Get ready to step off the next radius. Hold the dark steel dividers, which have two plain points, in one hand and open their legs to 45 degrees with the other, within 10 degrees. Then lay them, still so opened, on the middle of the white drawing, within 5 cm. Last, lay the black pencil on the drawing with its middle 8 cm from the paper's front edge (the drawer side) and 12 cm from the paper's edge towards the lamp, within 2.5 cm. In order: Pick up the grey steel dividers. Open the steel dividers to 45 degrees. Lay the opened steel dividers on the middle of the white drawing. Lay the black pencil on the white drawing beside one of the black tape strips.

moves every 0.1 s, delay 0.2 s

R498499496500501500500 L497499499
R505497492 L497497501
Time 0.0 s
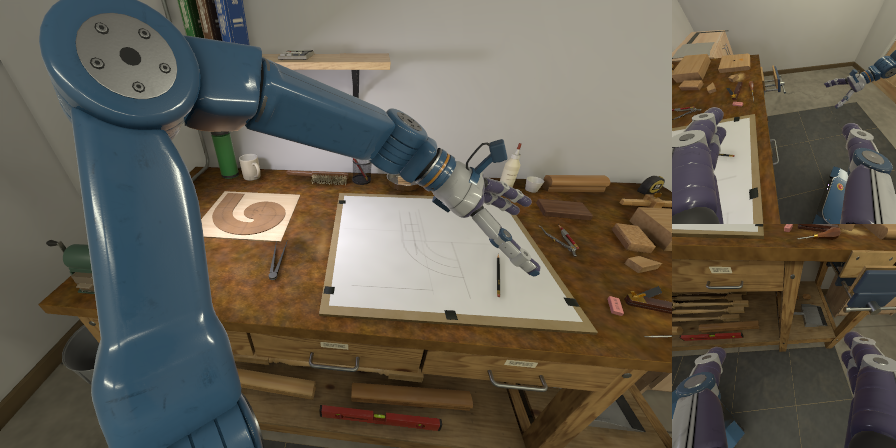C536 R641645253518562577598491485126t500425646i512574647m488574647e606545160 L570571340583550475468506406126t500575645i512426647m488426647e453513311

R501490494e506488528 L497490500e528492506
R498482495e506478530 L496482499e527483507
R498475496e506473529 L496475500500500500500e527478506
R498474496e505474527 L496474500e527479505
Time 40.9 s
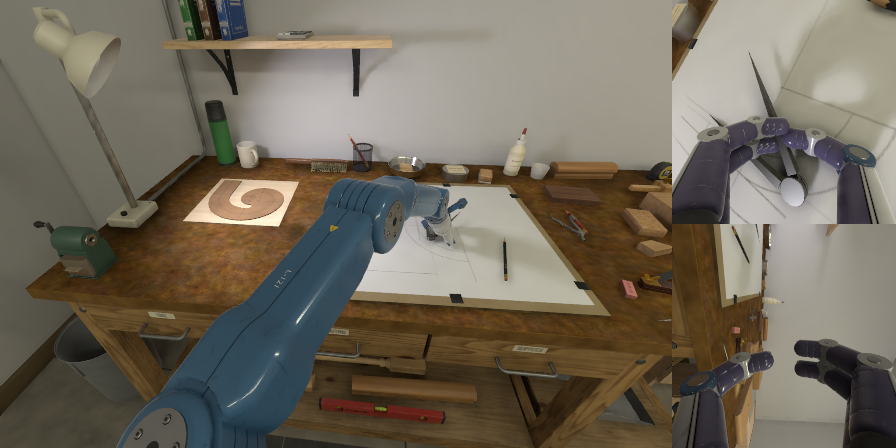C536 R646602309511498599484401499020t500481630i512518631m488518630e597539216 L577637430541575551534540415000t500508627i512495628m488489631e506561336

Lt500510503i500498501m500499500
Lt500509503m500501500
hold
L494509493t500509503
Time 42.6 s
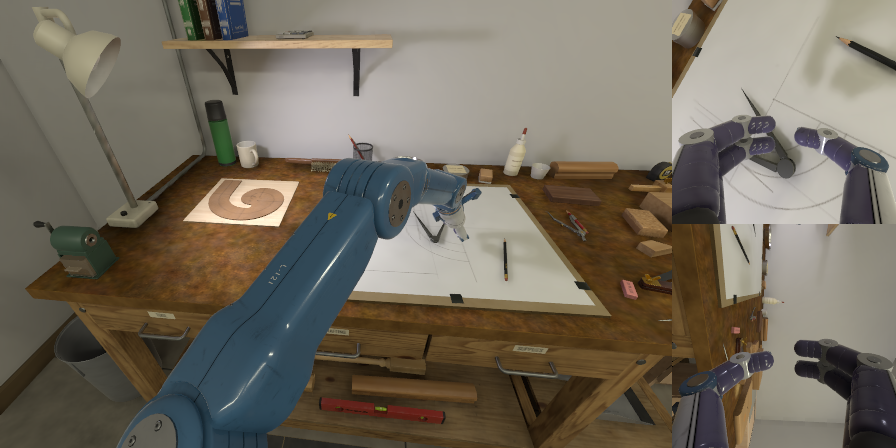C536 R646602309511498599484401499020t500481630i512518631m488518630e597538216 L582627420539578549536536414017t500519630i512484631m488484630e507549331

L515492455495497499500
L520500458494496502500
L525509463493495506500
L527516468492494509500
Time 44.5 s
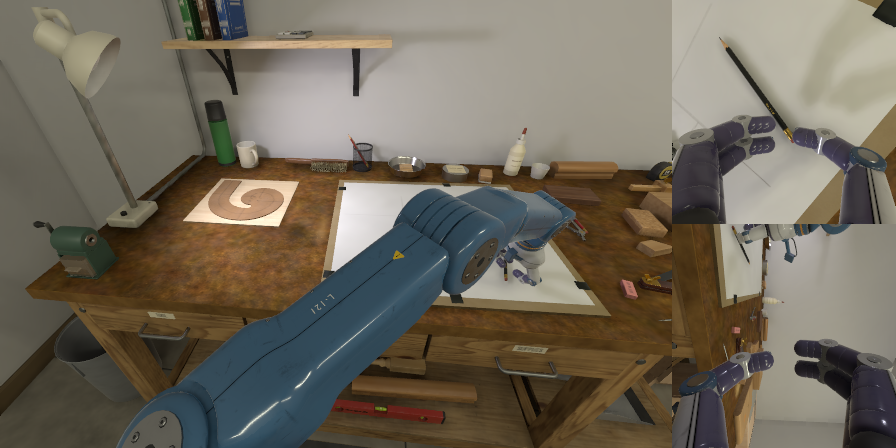C536 R646602309511498599484401499020t500481630i512518631m488518630e597539216 L605633384520591536545524414016t500517630i512484631m488484630e528555314

hold
L488516492
L488521493498501503500
L487522492
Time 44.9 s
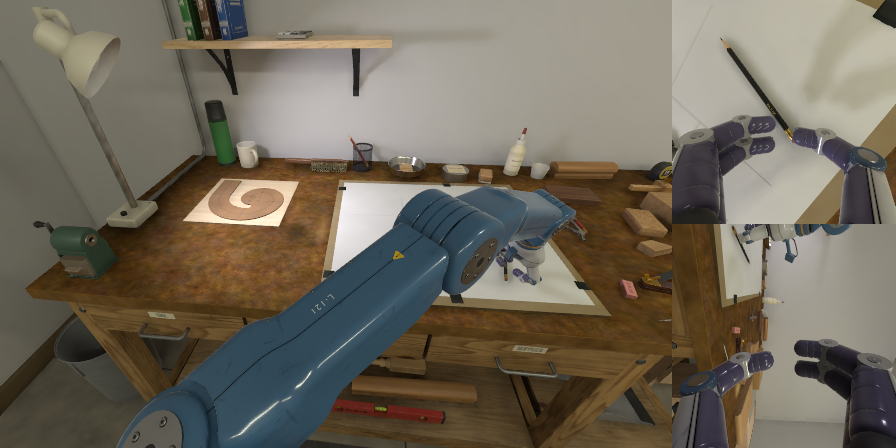C536 R646602309511498599484401499020t500481630i512518631m488518630e597539216 L605633385520591536545524414016t500517630i512484631m488484630e528555314

L486521491498501502500
L486520491
L487518491
hold
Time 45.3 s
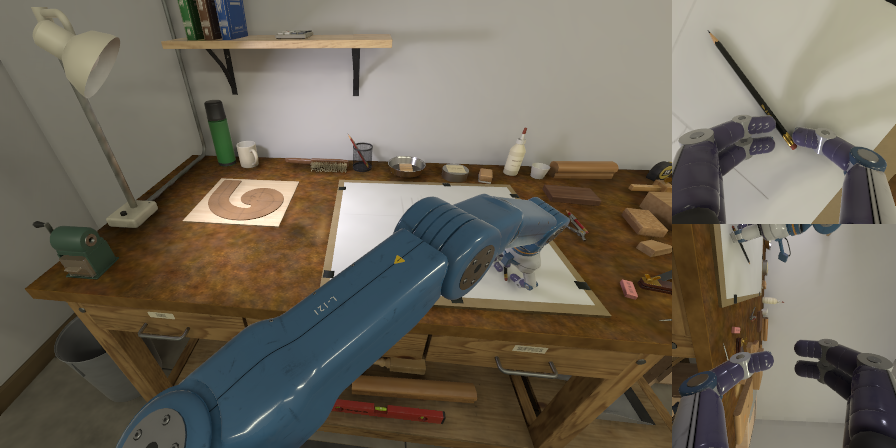C536 R646602309511498599484401499020t500481630i512518631m488518630e596538216 L605638385520592535544524413016t500517630i512484631m488484630e528558315

L486515490
hold
Lt500501501
Lt500497501i500506500m500504501
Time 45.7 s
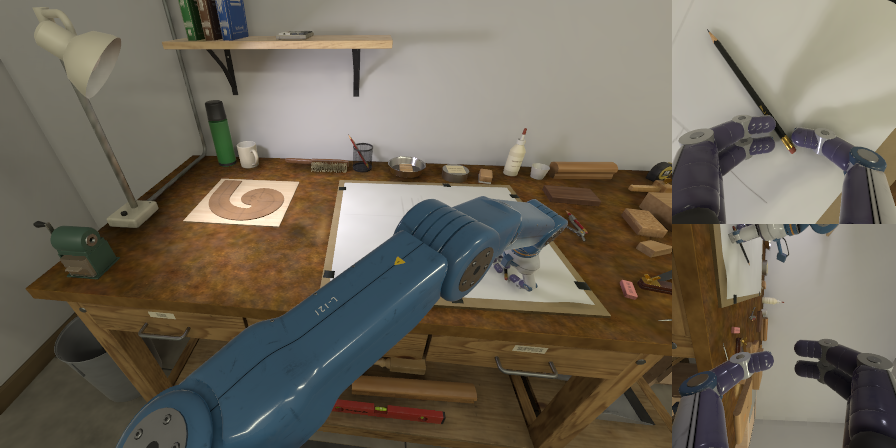C536 R646602309511498599484401499020t500481630i512518631m488518630e597539216 L606638386521591535544524413015t500516629i512484631m488484630e528559315

Lt500496501
Li500506499m500505500
Lt500497500i500506499m500506499
Lt500497500i500506500m500506500
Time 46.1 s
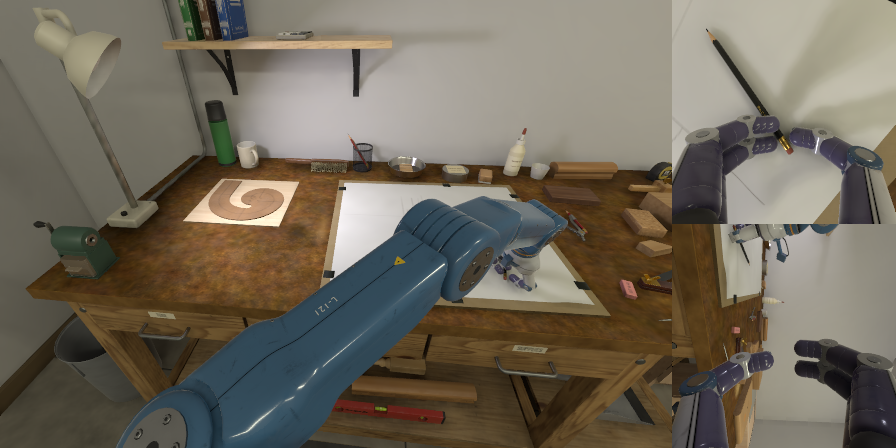C536 R646602309511498599484401499020t500481630i512518631m488518630e597539217 L606639385521591535544523413008t500513629i512488631m488487631e528559316

Lt500496500i500505500m500505500
Lt500496500i500505500m500505500
Lt500499500i500505500m500502500
Lt500499499i500501499
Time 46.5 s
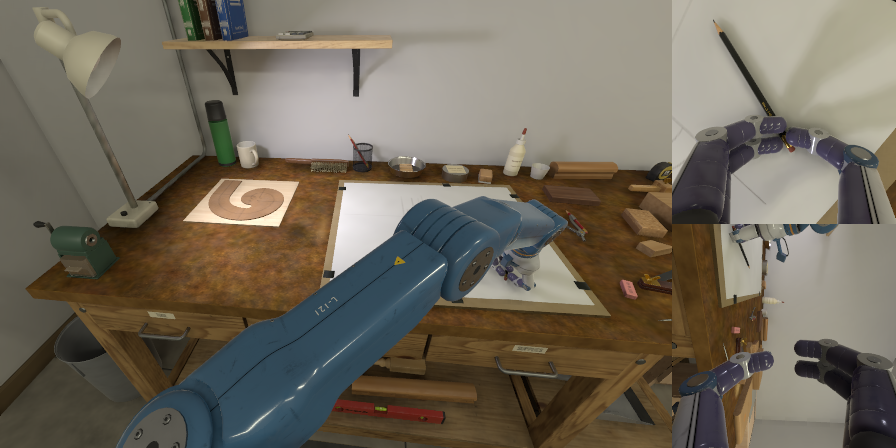C536 R646602309511498599484401499020t500481630i512518631m488518630e597539216 L605639386521591535544524413000t500510630i512495631m488492631e528559315

Lt500496497i500502498m500504498
Lt500494496i500503497m500506497
Lt500493496i500504498
hold
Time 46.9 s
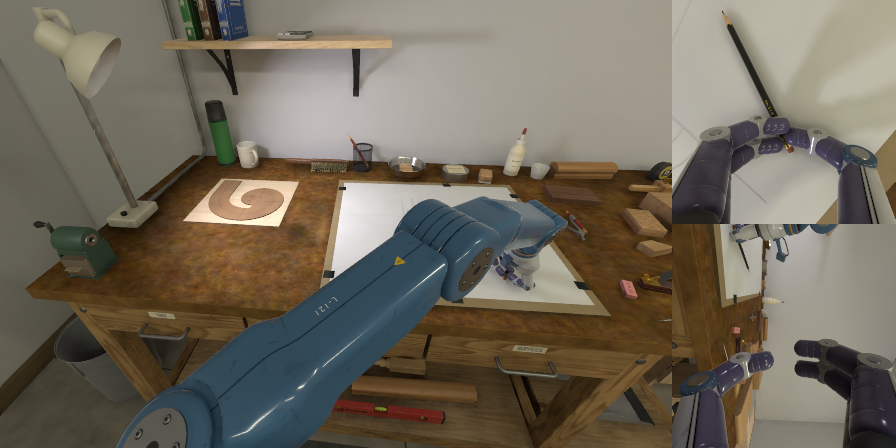C536 R646602309511498599484401499020t500481630i512518631m488518630e597539216 L605639386520591535544524413000t500509629i512498629m488492630e528559315

Li500502499
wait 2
L486510491
L485507491
L484504492499502502500
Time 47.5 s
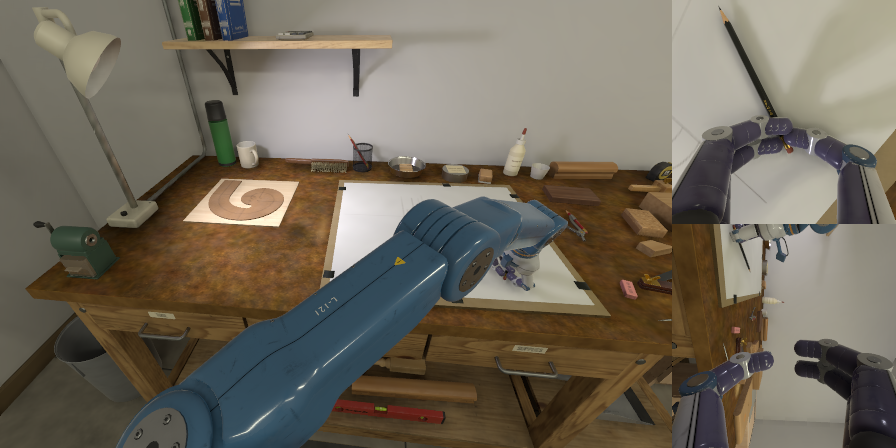C536 R646602309511498599484401499020t500481630i512518631m488518630e597539216 L605639385520591535544524413000t500509629i512500629m488492630e528559315

L482502493499505501500t500496498i500501500m500505498
L478500494500508501500t500498499i500499501m500504499
L474498495500511500500
L469500495500514500500
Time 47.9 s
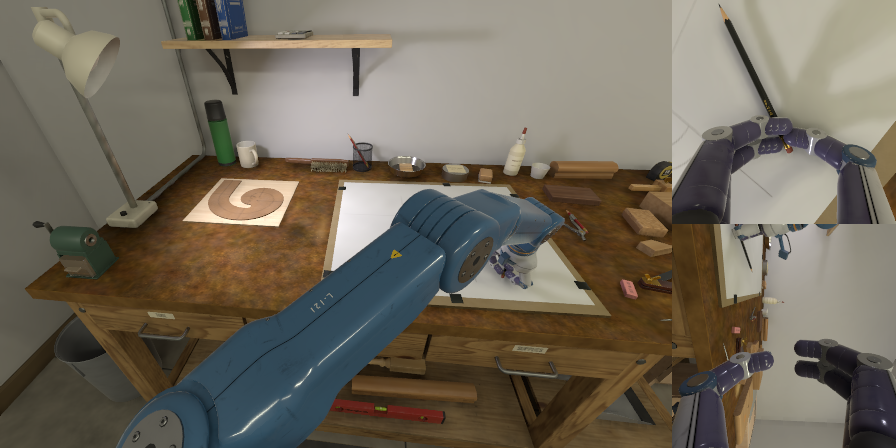C536 R646602309511498599484401499020t500481630i512518631m488518630e596538216 L603637385522591535541524412000t500509629i512500629m488492631e526554315

L465501495500516501500t500497498i500500499m500504498
L466498497500517500500t500496497i500501499
L466497498500517500500t500495497i500502499m500505498
L467498498500517500500t500495496i500502499m500506497
